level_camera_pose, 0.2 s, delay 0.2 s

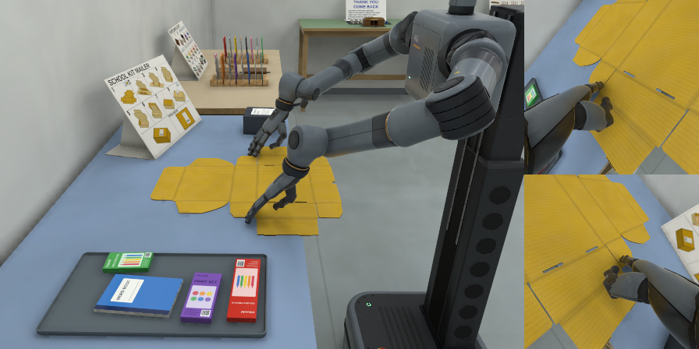R 64 598 1426, 29 95 10, -91 30 -30, 50, tips 45 82 85, 33 143 97, 6 154 100, -22 144 97. L 70 597 972, 30 95 -10, 91 -32 -27, 51, tips 33 -82 93, 34 -144 95, 6 -154 100, -22 -144 97. Base. Camera 1470, 0 44 90, 100 0 0
R516649606529595510409530470050t500500500i500500500m500500500r500500500 L517649493530595490591468473051t500500500i500500500m500500500r500500500 B500500500

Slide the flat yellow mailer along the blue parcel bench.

R517651606532594511411534469046m500492509r500499500 L519650493533594491590466472048t500500501i500498497m500508509
